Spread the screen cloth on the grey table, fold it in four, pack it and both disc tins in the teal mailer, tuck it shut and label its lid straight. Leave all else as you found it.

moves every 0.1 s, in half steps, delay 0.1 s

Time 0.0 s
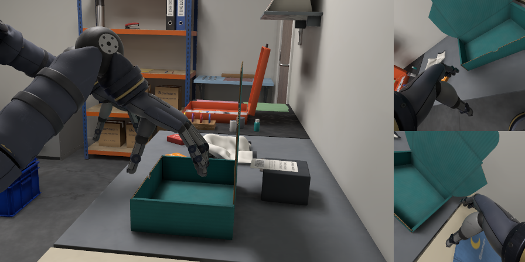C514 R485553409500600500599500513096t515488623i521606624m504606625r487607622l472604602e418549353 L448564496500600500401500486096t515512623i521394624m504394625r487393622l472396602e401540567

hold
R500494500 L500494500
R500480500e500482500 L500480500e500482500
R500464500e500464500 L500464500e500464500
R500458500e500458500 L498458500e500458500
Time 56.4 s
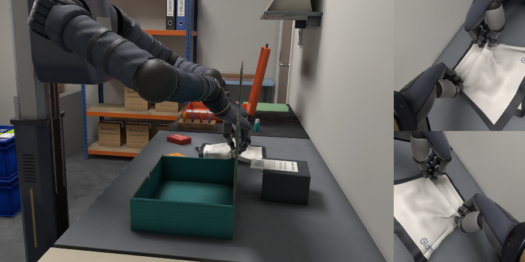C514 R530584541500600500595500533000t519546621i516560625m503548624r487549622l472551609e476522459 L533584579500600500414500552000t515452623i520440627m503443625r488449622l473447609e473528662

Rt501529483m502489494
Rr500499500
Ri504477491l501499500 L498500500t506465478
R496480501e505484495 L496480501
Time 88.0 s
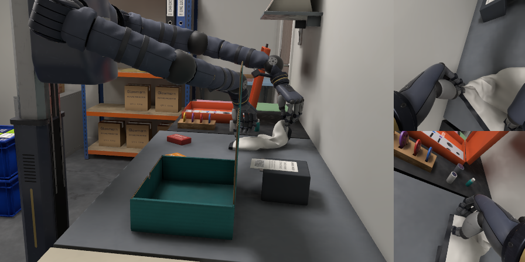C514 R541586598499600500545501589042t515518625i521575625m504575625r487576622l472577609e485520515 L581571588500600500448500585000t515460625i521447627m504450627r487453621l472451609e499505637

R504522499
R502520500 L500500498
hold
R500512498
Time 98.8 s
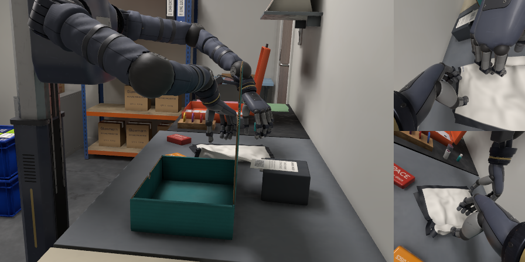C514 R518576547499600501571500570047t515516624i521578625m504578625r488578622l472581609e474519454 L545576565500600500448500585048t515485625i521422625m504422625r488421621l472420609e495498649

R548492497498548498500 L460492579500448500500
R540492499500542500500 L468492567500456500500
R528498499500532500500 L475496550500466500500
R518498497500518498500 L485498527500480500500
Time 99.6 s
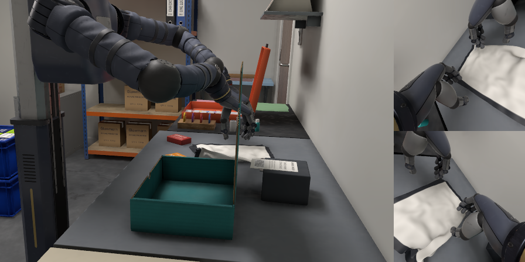C514 R530574546500600500595500532047t515516624i521578625m504578625r488578622l472581609e477523462 L535574586501600500415501552048t515485625i521422625m504422625r488421621l472420609e480500668

R497512496500496500500 L494512489500498500500
R496532491500490500500 L487532472
R495548485500486500500 L480548459500496502500
R495554483500482500500 L479554451
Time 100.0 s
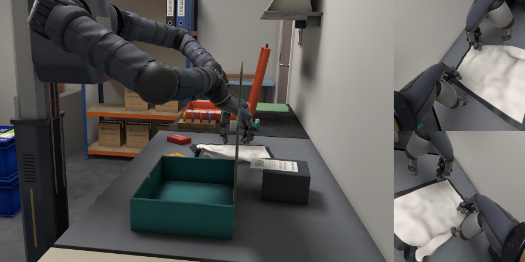C514 R530579545500600500593500537047t515516624i521578625m504578625r488578622l472581609e476524461 L533579582500600500414500551048t515485625i521422625m504422625r488421621l472420609e481503666

R495548487500486500500 L482550461500496500500e518536468
R497538493500492500500 L488538480e510524480
R498530498e496506499 L495528493e504516489
R500524500 L498524498
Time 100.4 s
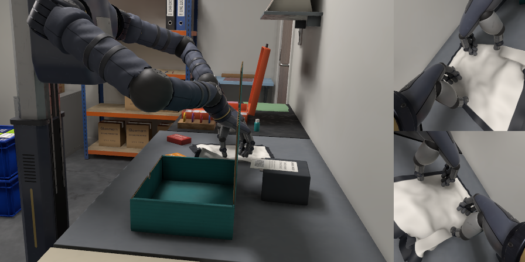C514 R529589542500600500589500545047t515516624i521578625m504578625r488578622l472581609e473528459 L529589575500600500413500549048t515485625i521422625m504422625r488421621l472420609e485511659

R500516500 L500518500
Lt500499500
hold
hold
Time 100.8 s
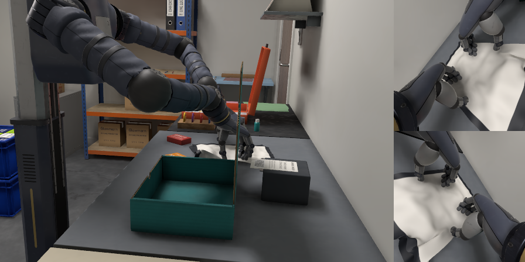C514 R529590542501600500589500545047t515516624i521578625m504578625r488578622l472581609e473528459 L529590575500600500413500549048t515485624i521423625m504422625r488421621l472420609e485512659

hold
Rt500504501i500495500m500495501r500495500l500495500 Lt500494500i500505500m500505500r500505500l500506500
hold
Rt500505500i500495500m500495500r500494500l500495500 Li500505500r500505500l500506500
Rt500506500i500495500m500494500r500494500l500495500 Li500505500m500505500r500505500l500505500
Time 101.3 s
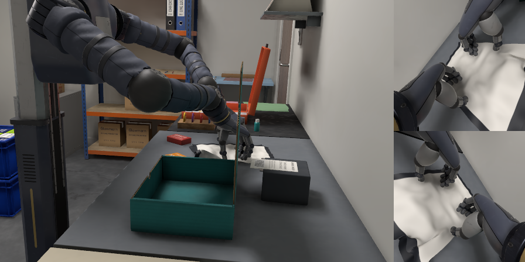C514 R529590542500600500589500545041t515517625i521573625m504574626r488573622l472576609e473528459 L529590575500600500413500549042t514484625i521426625m504426625r488426622l472426609e485512658

Ri500495500m500494500r500494500l500495500 Lt501495500i500505500r500505500l500505500
Rt501506500i500495500m500495500r500494500l501495500 Lt501494500i500505500m500505500r500505500l500505500
Rt501507500i500494500m500494500r500494500l501495500 Lt501494500i500506500m500505500r500505500l500505500
Rt501507500i500494500m500494500r500494500l500495500 Lt501493500i500506500m500505500r500505500l500505500
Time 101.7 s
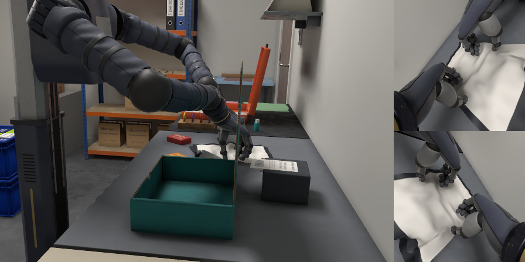C514 R529590542500600500589500545034t514520625i521568626m504570626r488566622l472570609e473528459 L529590575500600499413500549037t514482625i521429626m504431625r488432622l472432609e485512658

Rt501508500i500494500m500494500r500494500l500495500 Lt501493499i500507499m500505500r500505500l500505500
Rt501508499i500493499m500493499r500494500l500495500 Lt501492499i500508499m500505500r500505500l501505500
Rt500509499i500493499m500493499r500494499l500495500 Li499508499m500505500r500505500l501505500
Rt500509499i500493499m500494499r500494499l500495500 Lt500494500m500505500r500505500l500505500
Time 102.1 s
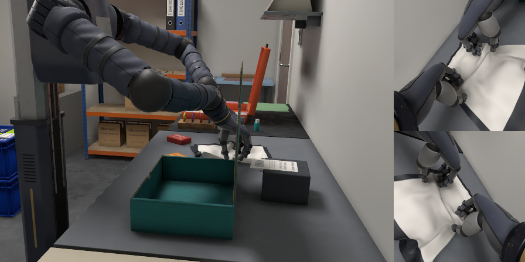C514 R529590542500600500589500545021t515525625i521560625m504562625r488557622l472563609e473528459 L529590574500600499413501549024t515475624i521435626m504438625r488439622l473439609e485512658

R502510498t500503499i500495500m500495500r500494500l500495500 Lt500495500i500506500m500505500r500505500l500505500
Ri500495500m500495500l500494500 Lt500495500i500506500m500505500r500505500l500505500
Ri500495500m500495500r500495500l500494500 Lt500494500i500507500m500505500r500505500l500505500
Ri500494500m500494500r500495500l500494500 Lt500494500i499502499m500505500r500505500l500505500
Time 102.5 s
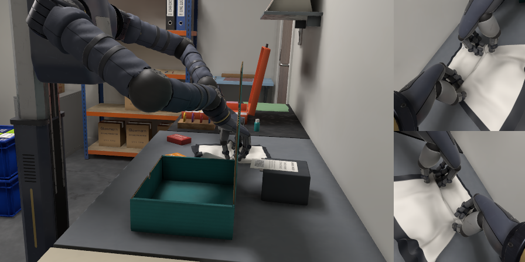C514 R529590543501600500589500545015t515527624i521556626m504558626r488552622l472557609e473528459 L530590574500600499413501549016t515471624i522438627m504443625r488444622l472444609e485512659

Ri500494499l500494500 L497510505t500494500m500505500r500505500l500505500
Ri500493498m500500499l500495500 Lt500494500m500506500r500505500l500504500
Rt501512497i499493497m500496498 Lt500493499m500502499r500505500
Rt503528491i498486494m500493496 Lt500493500
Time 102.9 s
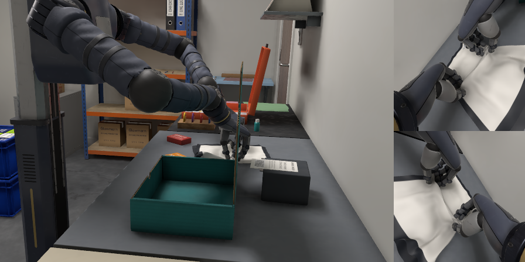C514 R529590543501600500589499545011t515527624i522552626m504555625r488548622l472550610e473528459 L530590574501600499413501549008t515466625i521439625m504447626r487450622l472450609e485512659

Rt505539482i497479489m500489495 Lt500493500
Rt505535482i498478489m500490495 Lt500495499i500501499r500499500
Ri498477489m501491496 Lt502481492i500511496m500507497r500498500l500498500
Rt505531483m502491496 Lt504467483i499519493m501511495
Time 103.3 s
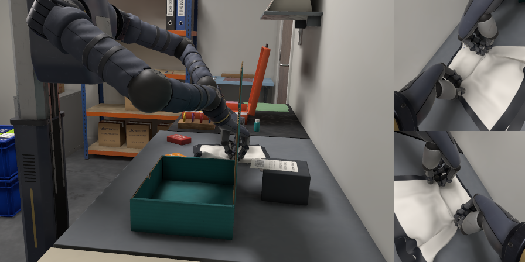C514 R529590543501600500589499545000t515540621i521550625m503550623r488547622l472549610e473528459 L529590575500600499413501549003t515461625i521439625m504446626r487452622l472451609e485512659

Rt505532483i497476488m502490496 Lt505461477i499523491m501514494
Rt505533482i497475487 Lt505463477
R499504496m499489495 L501504506m502513494
R499490496t505534482 L501488506
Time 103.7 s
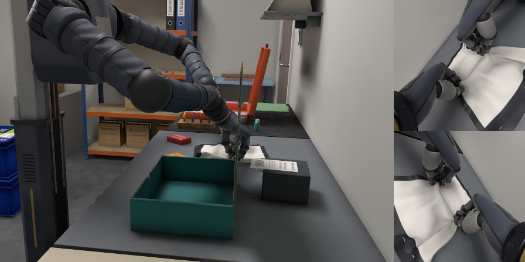C514 R529590543500600500589499545000t515540622i521549625m506550624r488547622l472549610e473528459 L529590574500600499413501549000t516457623i518442625m501448625r487451622l472449609e485512658

R499474496t505534481m499489494 L501472506t505464478
R499468496 L501466504
R499472496t505534481m500488494 L498472502
L498486502502500500500
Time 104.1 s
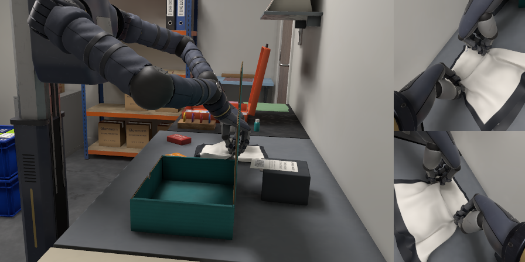C514 R529584542500600500589500545000t515541622i521550626m504549625r488547622l472549610e473526458 L529584574500600499413500549000t518456623i518441625m506447626r487451622l472449609e485509660

R502496498
hold
Rt506534480
Rm503489494 L501498504
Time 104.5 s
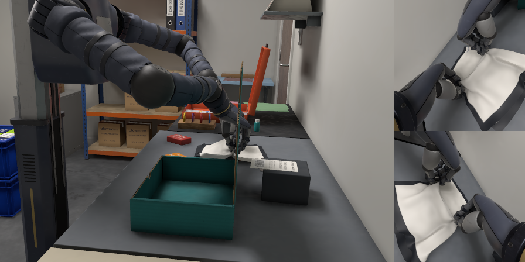C514 R529584543500600500589500545000t515541622i521550626m502548625r488547622l472549610e474525458 L529584574500600500413500549000t518456623i518441625m506447626r487451622l472449609e485509660

R497492496 L501490504
R496468499 L497466505
R486448501500502500500 L487446507
R464442503500504500500e504476487 L469444508500504500500e488466523
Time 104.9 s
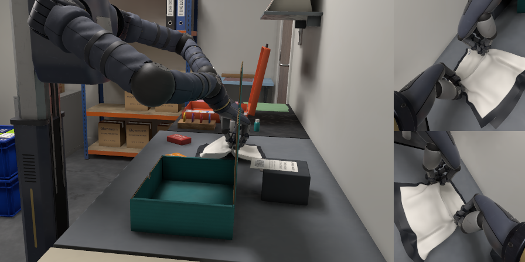C514 R527578543500600500589500545000t515541622i521550626m502548625r488547622l472549610e474523457 L528578575500600500413500549000t518456623i518441625m506447626r487451622l472449609e484506662

R442448505500506500500e502482487 L451448511500508500500
R432452509498506500500 L443450513500508500500
R433458511498508500500 L443458513500508500500
R443468509500508500500 L451468511502508500500
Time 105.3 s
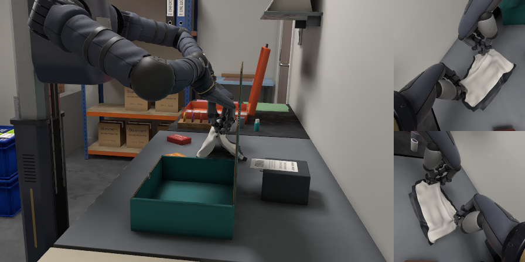C514 R515568545501600500591500541000t515541622i521550626m502548625r488547622l472549610e474521455 L518568577501600499416501554000t519456623i518441625m506447626r487451622l472449609e481501667

R467484506 L473480509502506502500
R516506499498502502500 L521502502500504502500
R560520493 L562518496e521498480
R582518491 L582518495e529494472
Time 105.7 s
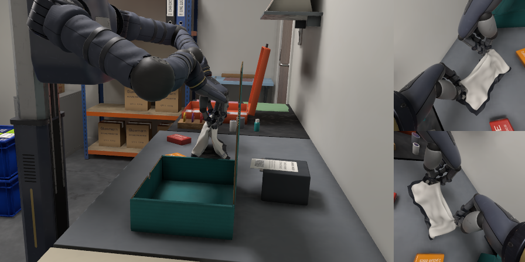C514 R515567545500600500593500538000t515541622i521550626m502548625r488547622l472549610e475521457 L519567577500600500418500557000t519455623i518441625m506447626r487451622l472449609e480499668

R586514490 L584514494e529498470
R580520491 L579518495e527504471
R574532492 L573530497e528508466
R568546493 L569544497
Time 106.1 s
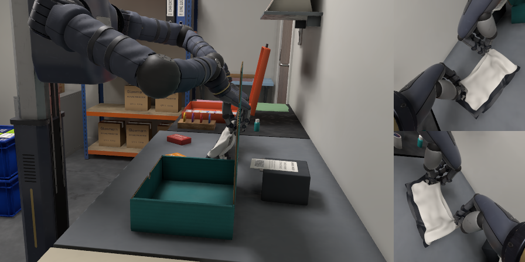C514 R531570544499600500593501538000t515541622i521550626m502548625r488547622l472549610e477520459 L534571575499600500418500557000t519455623i518441625m506447626r487451622l472449609e485499663

R562556493 L562556496
R556560494 L557560498
R550558493e505514526 L548556497
R536548495e504510520 L536544499
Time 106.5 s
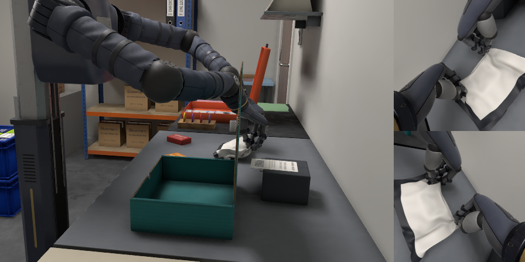C514 R544583542499600500593501538000t515541622i521550626m502548625r488547622l472549610e478523464 L547583574499600500418500557000t519455623i518441625m506447626r487451622l472449609e490504655

R524532496 L525532501
R511516496 L511516502
R504506497
hold
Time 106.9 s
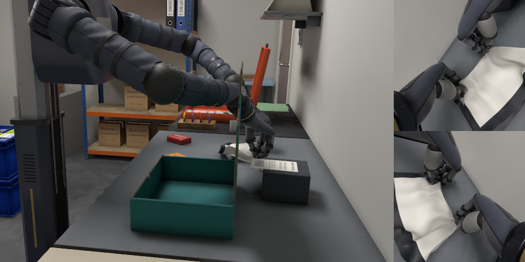C514 R548588542500600500593500538000t515541622i521550626m502548625r488547622l472549610e479525468 L551588573500600500418500557000t519455623i518441625m506447626r487451622l472449609e492508650

hold
hold
R502500498t505532482i497477488m503491495r499501500l500501500 Lt502468481i502521491m499512493r500498500l500499500
R500498498t503515493i499493496m501503499r499511501l498508501 L500498502t499487493i501509496m499500498r500491501l499492501
R500496500t501489501i500516501m500516501r499522502l498520501 L500496502t496514501i499490500m498484500r500481501l498482501
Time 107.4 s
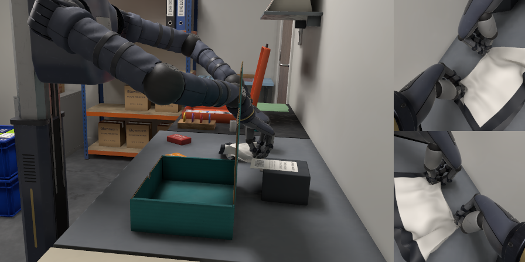C514 R548588542500600500593500538000t515541622i521550626m504548625r488547622l472549609e479525468 L552588574500600500418500557000t520455623i521441625m506447626r487450622l472449609e492508650

Rt500475502i500523500m498527500r500529501l500527500 Lt493529502i496482500m498479500r500479500l500478500
R500496500t500470503i499528499m500524500r501519499 L500496500t495533502i499481500m499482500r500480499l501483500
R500496500t499482501i499516499m500515500r501510498l501511499 L500494500t498520501i500489500m500487500l501489499
R500496500t500494500i499506499l501505499 Lt500506500i500497500m500494500l501493499
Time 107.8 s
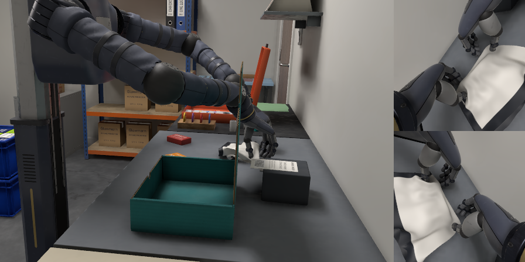C514 R548587542500600500593500538044t515517624i521577626m504575625r487576623l471577610e479525468 L552588574500600500418500557043t515483624i521423625m504427625r487425622l472425610e492507650

R500492500i500499500 L500492500l501496499
R500470500t500501500 L500468500i500501500
R500448500 L500446502
R499444494500502500500 L499446506500498500500e497468515
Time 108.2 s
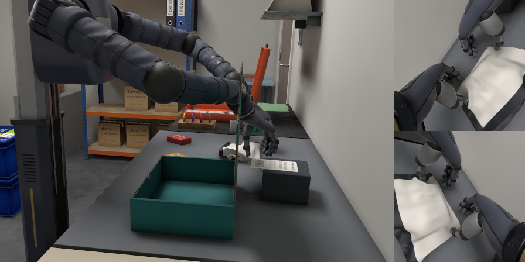C514 R548583542500600500593500538048t515515624i521578625m504578626r488578622l472580609e480522466 L552582574500600500418500557048t515485624i521422625m504422625r487422622l472420609e492504652

R498458490500506500500 L498458511500494500500e496474513
R499476494 L500478508
hold
L502500500
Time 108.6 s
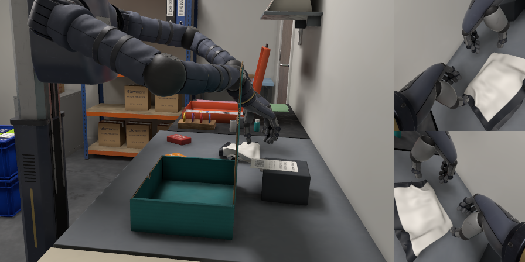C514 R547575540500600500594500535047t515516624i521578625m504578626r488578622l472580609e480520464 L552575576500600500416500555047t515485624i521422625m504422625r487422622l473419609e491501654

hold
R500504500 L500502498
R500522500500502500500 L501520496500504500500
R498542500500506500500 L505542493500508500500
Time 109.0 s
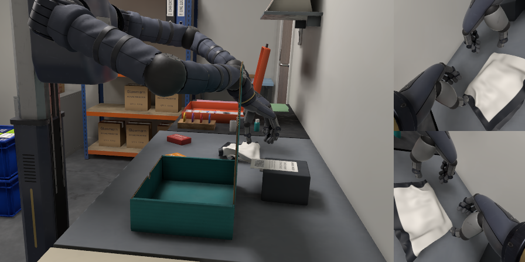C514 R548576540500600500594500535047t515516624i521578625m504578626r488578622l472580609e480521465 L552576575500600500417500555047t515485624i521422625m504422625r487422622l473419609e491502653

R498552500500506500500 L509554492500508500500
R500552500500506500500e494520509 L506552491500508500500
R498540500 L503538493
R498526498 L502526498
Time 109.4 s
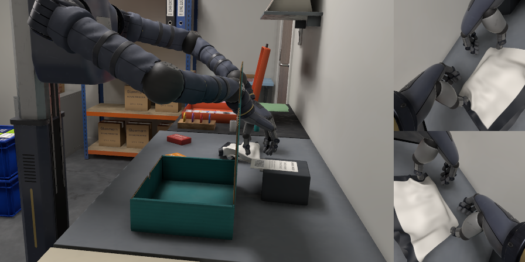C514 R548586540500600500595500531047t515516624i521578625m504578626r488578622l472580609e479525467 L553586574500600500420500560047t515485624i521422625m504422625r487422622l473419609e493506650

R498520500 L500520500
R500518500 L500518502
L500510500
R500510498 Lt500499500
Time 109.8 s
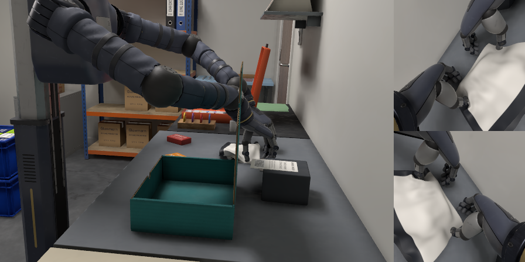C514 R547590540500600500595500531048t515515624i521578625m504578626r488578622l472580609e478527468 L554590573500600500420500560048t515485624i521422625m504422625r487422622l473419609e493509648

L500510502
L500510502500502500500
hold
L500510502500500500500
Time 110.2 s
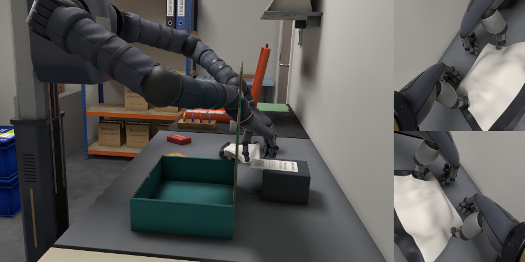C514 R547590540500600500595500531047t515516624i521578625m504578626r488578622l472580609e478527468 L553590573500600500421500561047t515485624i521422625m504422625r487422622l473419609e493509648

Rt501504501i500496500m500495500r500496500l500496500 Lt500496500i500504500m500505500r500504500l500505500
Rt500505500i500495500r500495500l500495500 Lt500495500i500505500r500505500
Ri500495500m500495500r500495500l500495500 Li500505500m500505500r500505500l500505500
Rt500505500i500495500m500495500r500495500l500495500 Li500505500m500505500r500505500l500505500
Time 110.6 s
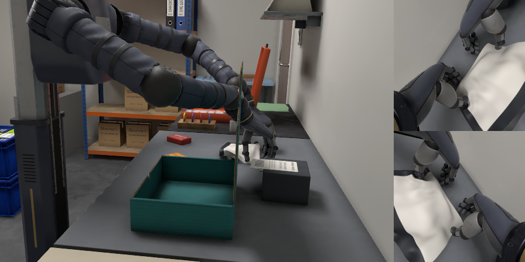C514 R547590540499600500595501531041t514517624i521573625m504573626r488574622l472575609e478527468 L553590573500600500420500561041t514483624i521427625m504427625r487426622l472424609e493509648

Ri500495500m500495500r500495500l500495500 Lt501495500i500505500m500505500r500505500l500505500
Rt501505500i500495500m500494500r500495500l500495500 Li500505500m500505500r500505500l500505500
Rt501506500i500495500m500494500r500495500l500495500 Lt501500500i500505500m500505500r500506500l500505500
Ri500495500m500494500r500495500l501495500 Li500505500m500505500r500506500l500505500
